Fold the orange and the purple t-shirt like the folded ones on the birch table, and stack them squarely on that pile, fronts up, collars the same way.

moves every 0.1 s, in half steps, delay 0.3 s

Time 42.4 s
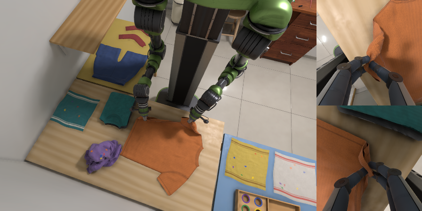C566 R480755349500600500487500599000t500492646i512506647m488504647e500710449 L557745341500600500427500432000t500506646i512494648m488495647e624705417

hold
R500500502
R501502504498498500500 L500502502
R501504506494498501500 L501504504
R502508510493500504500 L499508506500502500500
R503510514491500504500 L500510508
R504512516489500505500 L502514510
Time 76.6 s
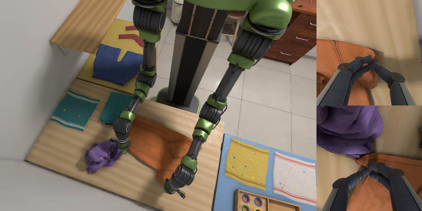C566 R453762299500600499511501599000t500494643i512506644m488506644e484713398 L521758246500600499429499429000t500508645i512496647m488496647e572698336

R504492509495496503500 L513472528494500501500
R504492509494496501500 L514472532494500501500
R505492511492498502500 L516474535492500502500
R505492513493498504500 L517474539493498504500
R506494515491498504500 L518476543491500504500
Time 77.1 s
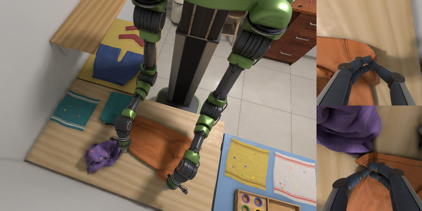C566 R453761300498600496508504600000t500494643i512506644m488506644e485714401 L523753250498600496429496430000t500508645i512496647m488496647e575703342

R508494515489496505500 L519478547491500504500
R508494517487496505500 L522478552489500505500
R508494519487496507500 L524480558487500505500
R508494519485496508500m500488495 L527482562485500506500
R509496521485496508500 L527486564485500506500
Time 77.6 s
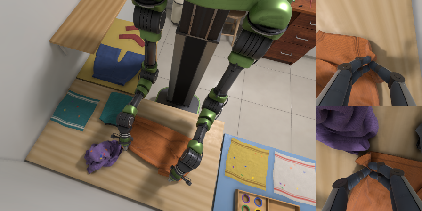C566 R454759302496599489506511599000t500494643i512506644m488506644e487715406 L526748259495599489430489430000t500508645i512496647m488496647e580708352

R509498521485496506500 L527490564485500506500
R509498521483496506500 L527498562485500506500
R509500521483496508500 L526506560483502506500
R509502521481498508500 L526512560481504506500
R509502521481498508500 L526516560481504506500
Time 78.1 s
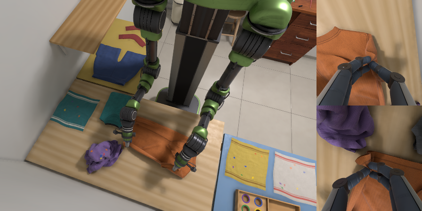C566 R456759306492597479503522598000t500494643i512506644m488506644e490716415 L532745271491597478430478432000t500508645i512496647m488496647e588714368

R508502519481496508500 L524520558481504506500
R508502519483496508500 L523522554483502506500
R508504517485496508500 L520522549483502506500
R506504517485498508500 L518522543485502506500
R506504517487498507500 L517522539487504505500
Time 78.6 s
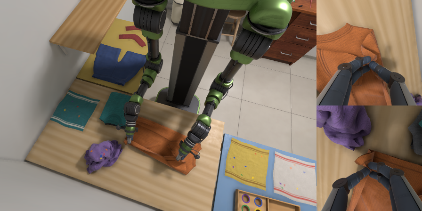C566 R457759310487593466498534594000t500494643i512506644m488506644e494715425 L537748283486593466430466437000t500508645i512496647m488496647e597716386

R506504517489498507500 L516520535488504503500
R505504513491498504500 L514520532490502502500
R505504513491498504500t500516492 L511520530490502502500
R505504511493498504500 L510520526492502502500
R505504511493498504500 L509518522492502502500
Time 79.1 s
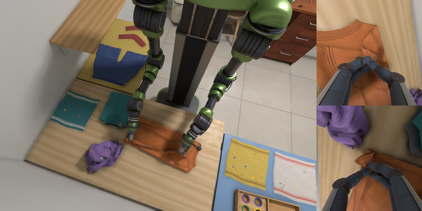C566 R459760313483589457495543590000t500494643i512506644m488506644e497714433 L540752292482588457430458442000t500508645i512496647m488496647e605714400

R504504509495498503500i500487494 L508518519492502502500
R504504509495498503500t500516491 L508514515
L505510511
L503504505498500500500
hold
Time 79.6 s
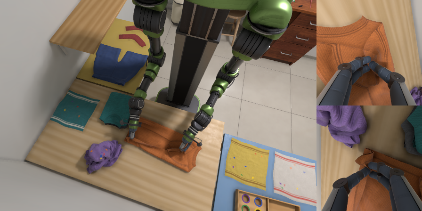C566 R459761315481586452492547588000t500494643i512506645m488506645e498713437 L542756296480585452430453446000t500508645i512496647m488496647e610712406

L500500502
hold
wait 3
R501500504497500503500 L503500505
R502500508495500503500 L505500511
R505500511493498504500 L508500517498502500500
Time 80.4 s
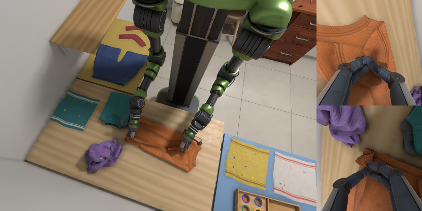C566 R460761315481585451491548587000t500494643i512506645m488506645e499713438 L543757297480585451430453447000t500508645i512496647m488496647e611712408

R505498513491498504500 L509500521
R506498515489498507500 L510502524496500501500
R506500515489498507500 L510500524
R506502515489498507500 L510502526496500501500
R504500516491498506500 L510500524
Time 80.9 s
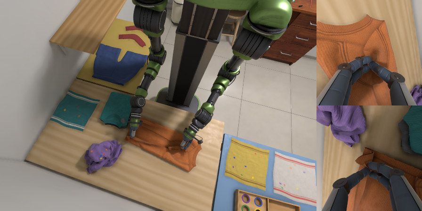C566 R460761317479582447489552585000t500494643i512506645m488506645e500712441 L544757300480584450430452447000t500508645i512496647m488496647e612711410

R503500514491498506500 L509502521
R503500512 L508500517499500502500
hold
R501500504498500500500 L503500505
hold
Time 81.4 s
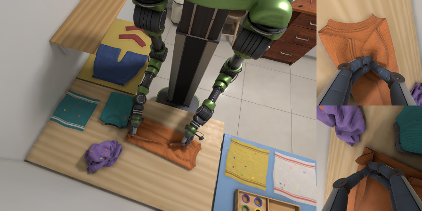C566 R461761320476577441486557581000t500494643i512506645m488506645e502711445 L546758305479583449430451448000t500508645i512496647m488496647e615709414

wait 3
Rt500513493i500490496m500491496 Lt500481489i500514492m500514492
Rt500499498i500502499m500503499 Lt500495496i500501497m500501497
Rt500483502i500516502m500517502 Lt500511499i500486499m500486499
Rt500477503i500521502m500521502 Lt500518501i500482500m500483500
Rt500478503i500520502m500519502 Lt500520502i500481501m500481501
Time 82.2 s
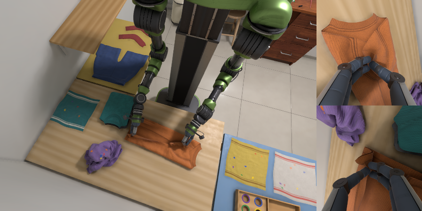C566 R461761320476576440485558580000t500494643i512506645m488506645e502710446 L546758305479583448431450448000t500508645i512496647m488496647e616708415

Rt500489501i500511501m500510501 Lt500510501i500489501m500489501
Ri500504500m500507501
Rm500507501 Li500499500m500499500
Rm500508501
Rm500508501
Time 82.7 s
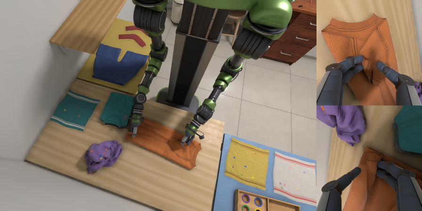C566 R461761320476576440485558580037t500471645i512527647m488523646e502710446 L546758305479583448431450449032t500526645i512477646m488477647e616708415

Rm500509501
Rm500509502
R500502502502500500500m500510502 L500500500501502498500
R500502500506498499500 L498498500503502497500
R500500500509498496500m500510502 L498498500505500497500
R500500500513498495500m500511502 L500498500507500496500
R500500500513500495500 L500498500509498496500
R500500500513500495500m500510502 L500496500509500496500
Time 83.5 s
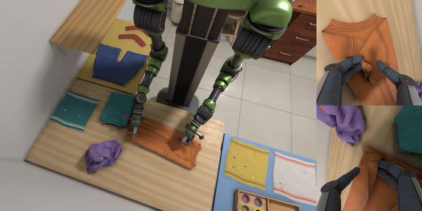C566 R461761320476578441485557581039t500471645i512528647m488525646e502710446 L546758305479584449430451449032t500525645i512476646m488476647e616708415

R500500500513500495500 L500496498509500496500
R500500500515500494500 L500498498509500496500
R500500500515500494500 L500498500509500496500
R500498500513500495500m500506501 L500498500509500496500
R500498500511500495500
